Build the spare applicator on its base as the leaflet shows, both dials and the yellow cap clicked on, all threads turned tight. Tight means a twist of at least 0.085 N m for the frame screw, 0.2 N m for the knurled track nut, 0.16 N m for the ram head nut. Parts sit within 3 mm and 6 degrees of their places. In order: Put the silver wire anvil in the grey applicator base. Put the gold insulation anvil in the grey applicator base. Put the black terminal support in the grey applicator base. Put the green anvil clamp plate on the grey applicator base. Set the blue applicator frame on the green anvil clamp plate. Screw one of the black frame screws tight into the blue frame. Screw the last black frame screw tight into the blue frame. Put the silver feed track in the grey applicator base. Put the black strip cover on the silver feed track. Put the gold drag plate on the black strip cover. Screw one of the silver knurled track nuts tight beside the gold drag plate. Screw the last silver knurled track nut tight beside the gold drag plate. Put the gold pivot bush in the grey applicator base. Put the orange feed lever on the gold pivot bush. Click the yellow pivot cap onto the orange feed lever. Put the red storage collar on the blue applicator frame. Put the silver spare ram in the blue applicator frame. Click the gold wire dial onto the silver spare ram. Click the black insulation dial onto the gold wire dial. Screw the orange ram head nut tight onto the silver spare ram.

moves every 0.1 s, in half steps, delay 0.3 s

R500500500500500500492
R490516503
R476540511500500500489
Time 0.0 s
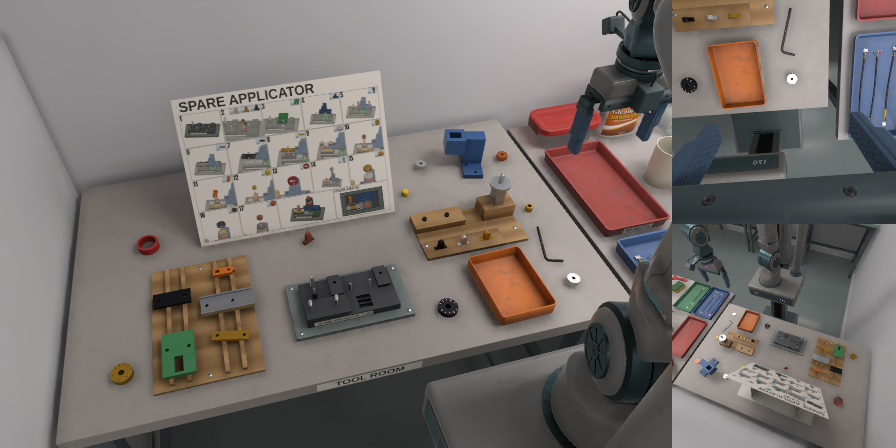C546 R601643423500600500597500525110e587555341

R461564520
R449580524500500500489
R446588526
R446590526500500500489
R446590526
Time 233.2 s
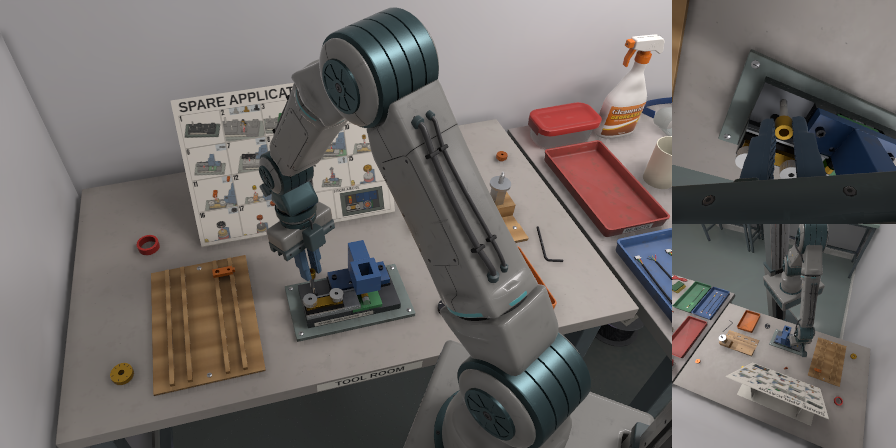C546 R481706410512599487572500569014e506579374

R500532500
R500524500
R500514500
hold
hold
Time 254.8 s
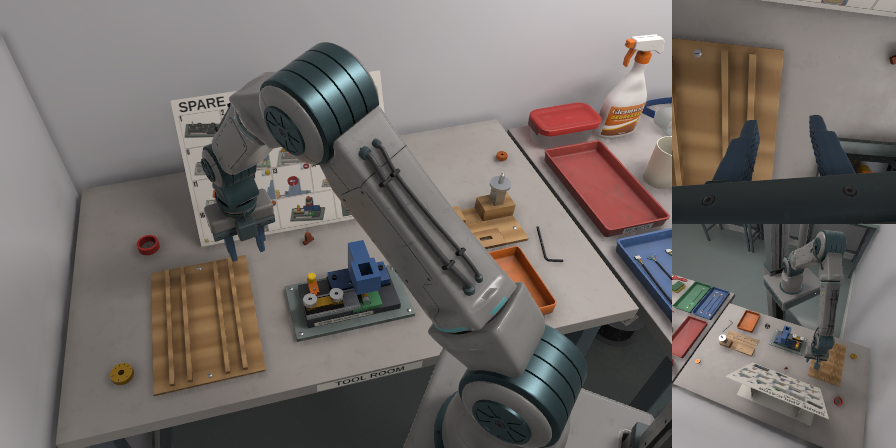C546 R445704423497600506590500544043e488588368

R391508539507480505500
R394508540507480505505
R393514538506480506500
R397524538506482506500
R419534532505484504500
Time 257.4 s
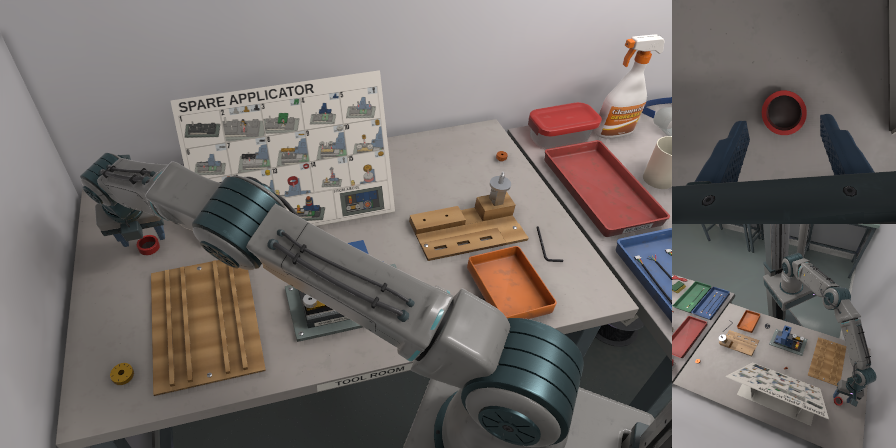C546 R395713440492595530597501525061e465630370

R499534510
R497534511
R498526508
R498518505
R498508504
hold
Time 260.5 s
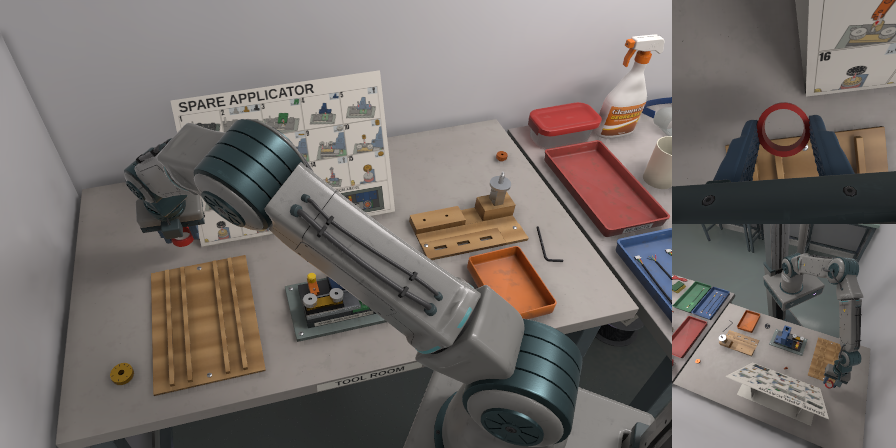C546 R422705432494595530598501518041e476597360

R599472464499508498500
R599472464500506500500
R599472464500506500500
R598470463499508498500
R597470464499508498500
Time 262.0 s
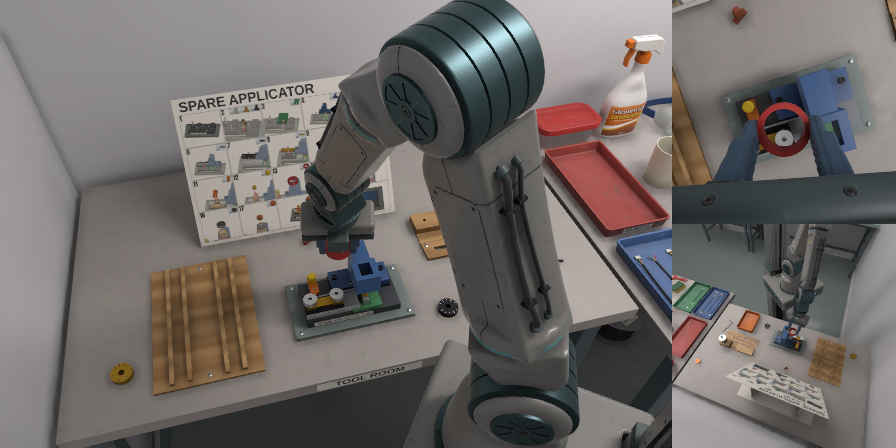C546 R499684405499595531600501501041e523558337

R504520500
R500510500
hold
hold
R500500500
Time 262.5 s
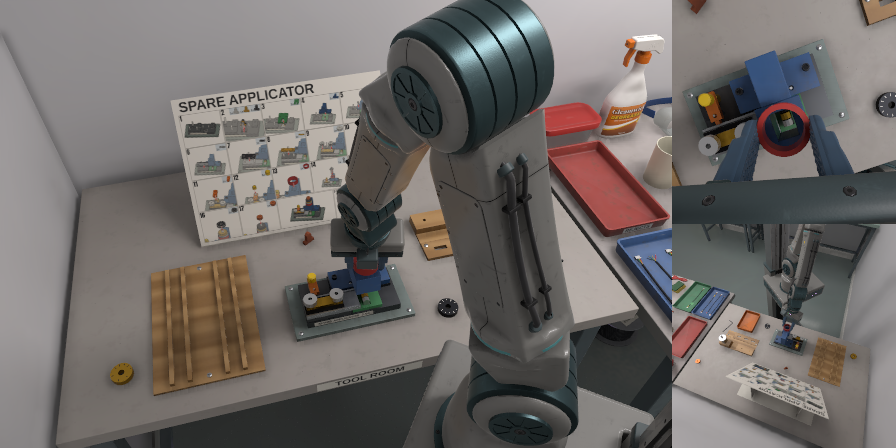C546 R506690402500595531600500498041e520560340

hold
R500502500
R499504503
R499506503
R500506500
R499504498
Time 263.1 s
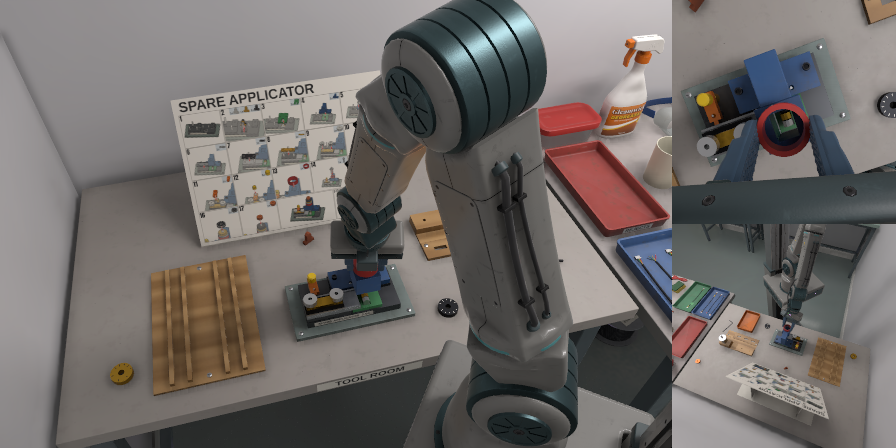C546 R506691402500595531600500498041e520560340

hold
hold
hold
R500500500500500500510
hold
hold
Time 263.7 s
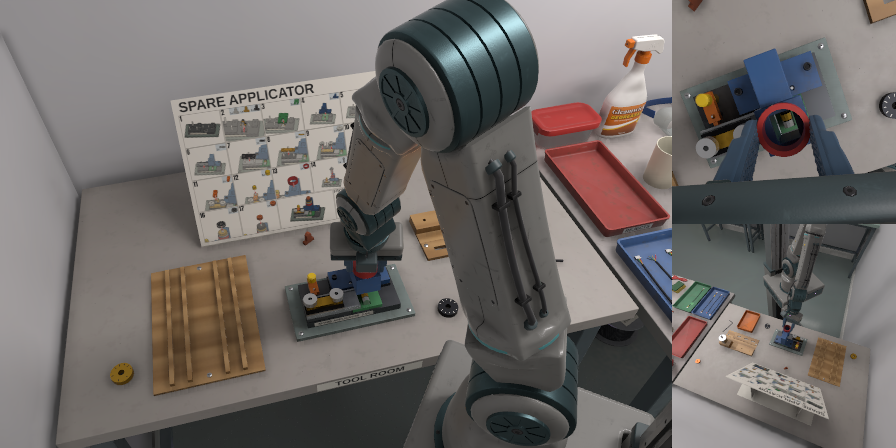C546 R505692402500595531600500498041e519560341

hold
R502488499
R503468494
R516452505498500501496
R541448527493500499500
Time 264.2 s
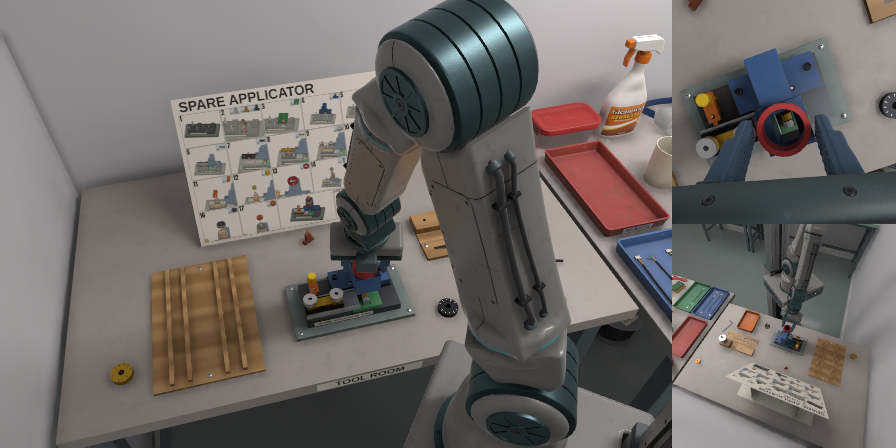C546 R506691402500595531600500498051e519560340

R563462554490500499497
R575484568488500500500
R580500572489500501500
R584506574491500500500
R586506575491500500495
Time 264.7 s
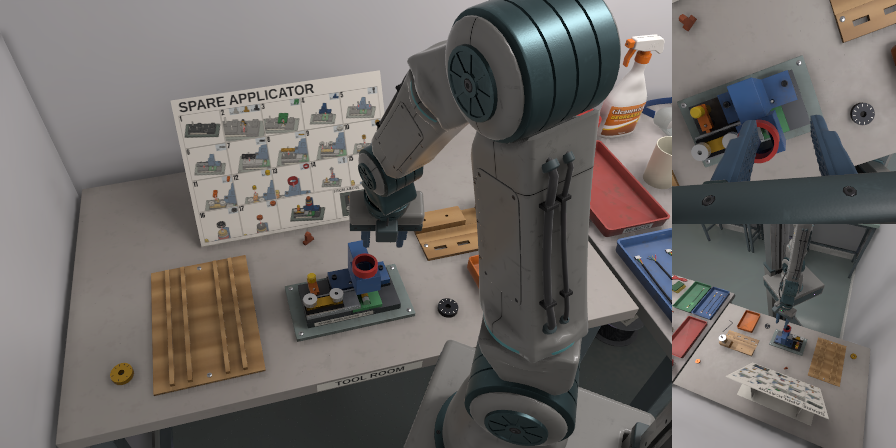C546 R517681411500597525600500498044e531557341

R584506574490500499500
R584506574490500499497
R584506574491500500500
R584506574491500500497
R583506573491500500500
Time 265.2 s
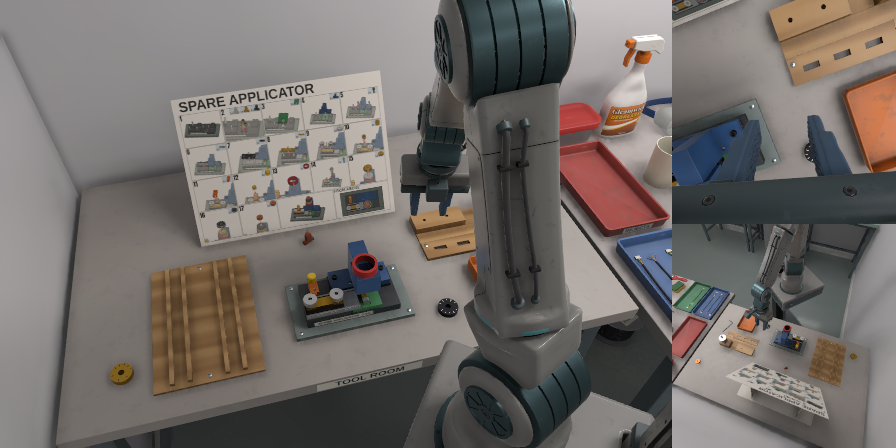C546 R539683430500599516600500498036e531562359

R583506573490500499497
R584506572490500499500
R584506574491500500497
R583510573491500500500e528558578
R574514566493500499500
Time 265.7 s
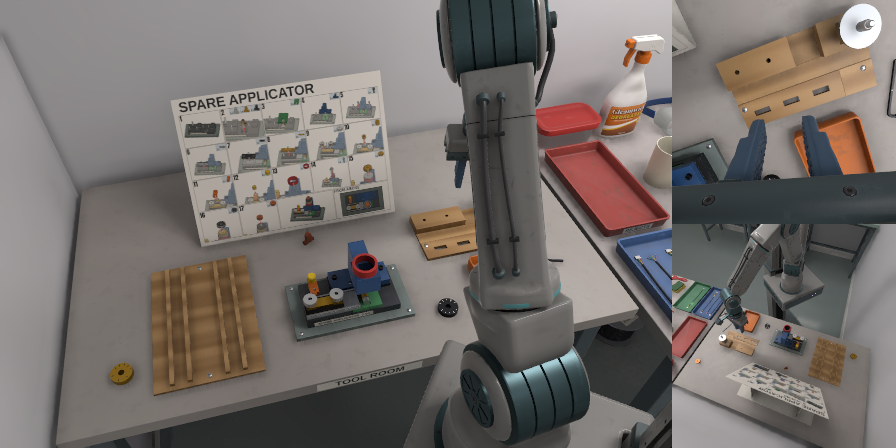C546 R560684450500600507600500498030e536572380

R560520553495500498500
R539516533497500499500
R517508513
R504502502500500500500
hold
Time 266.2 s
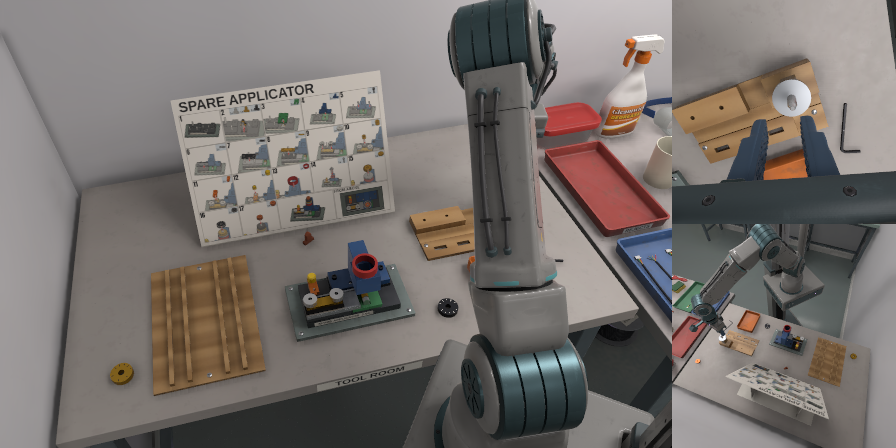C546 R578688465500600500600500498027e543586396

R500500500
R498510501
R497528499
R499544498
R500546500
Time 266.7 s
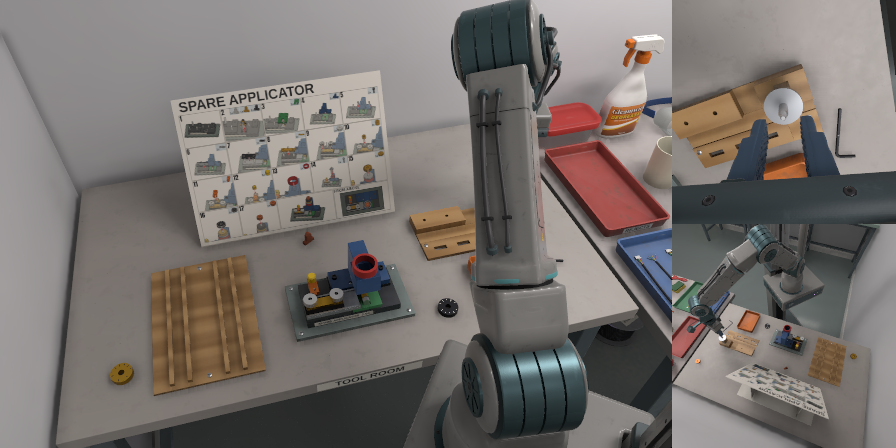C546 R578689465500600500600500498027e543587397

R500538500
R500528500
R500518500
hold
hold
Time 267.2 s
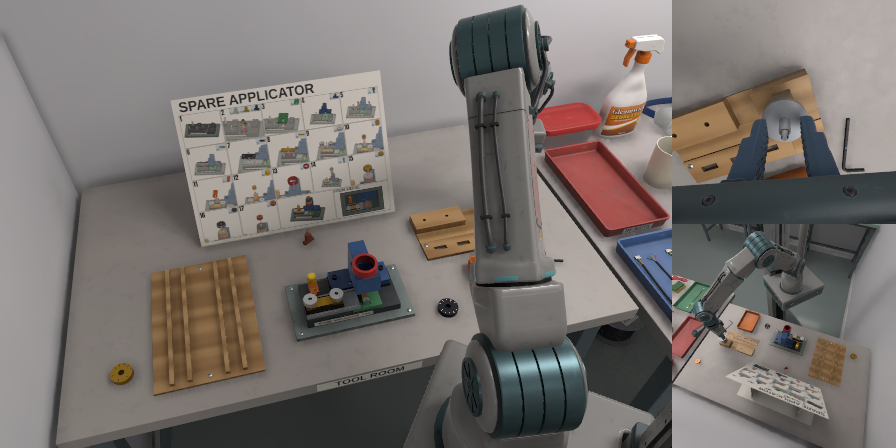C546 R578699465500600500600500498027e544591400

R502498499500500500473
hold
R500500500
hold
hold
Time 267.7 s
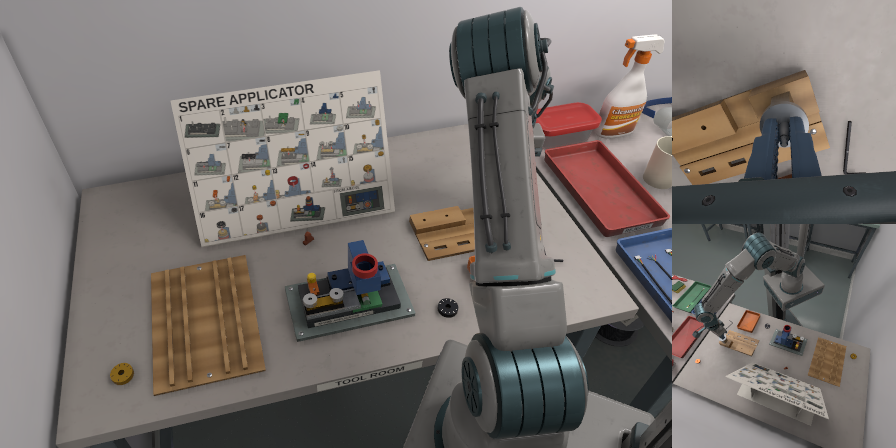C546 R578700465500600500600500498009e544591401

hold
R500482500
R500466500
R500454500
R499452498
R500454500
R499454498
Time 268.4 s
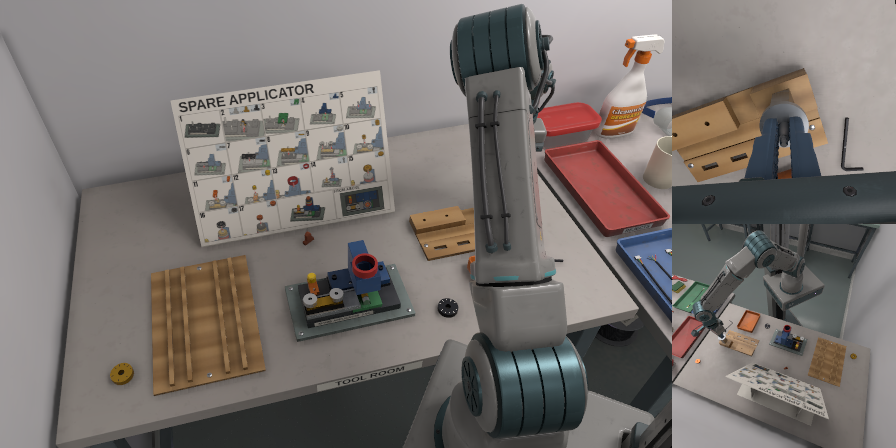C546 R578695465500600500600500498009e544589399

R490456490
R476456479
R454458459
R433458443
R423462433
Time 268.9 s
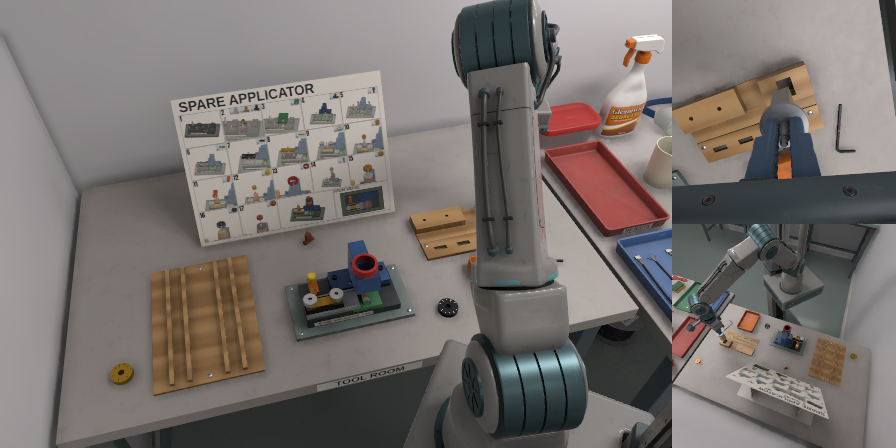C546 R576684463500600500600500498009e542583393

R419466431
R419468431
R418466429
R421466430
R419468431
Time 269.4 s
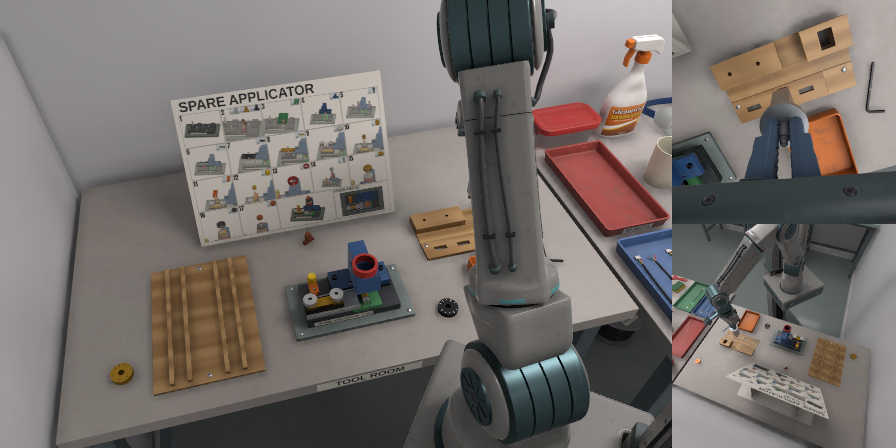C546 R557675447500600500600500498009e534569375

R419468431
R419468431
R419466431
R419466431
R419468431
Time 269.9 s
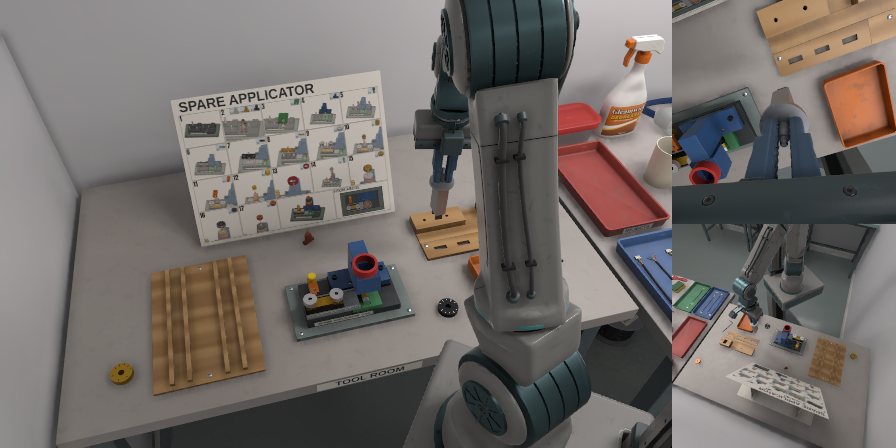C546 R536667428500600500600500498009e533560354

R419470431
R419480431
R423494433
R441512448
R462526466
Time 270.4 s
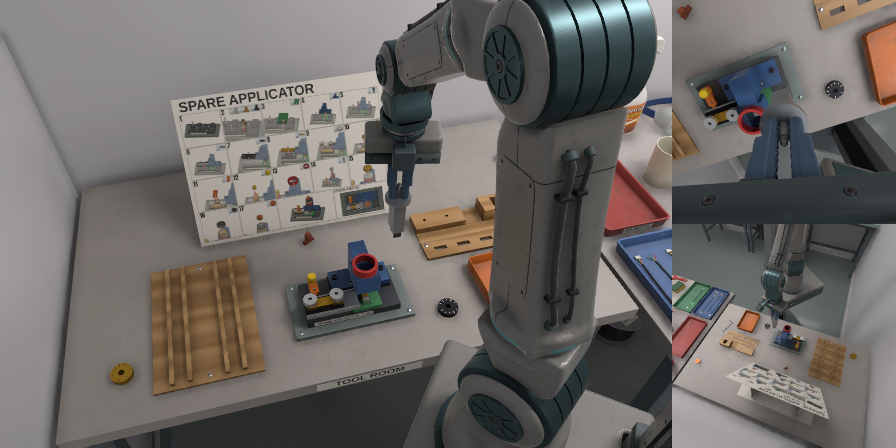C546 R513659408500600500600500498009e539556338

R483526487
R495520496
R500516500
R500516500
R500516500
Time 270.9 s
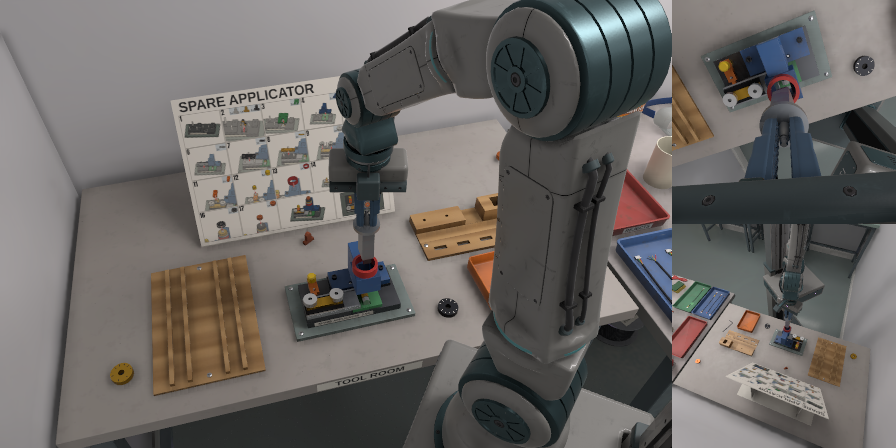C546 R506665402500600500600500498009e538556337

R500514500
R501508502
hold
R500498500
hold
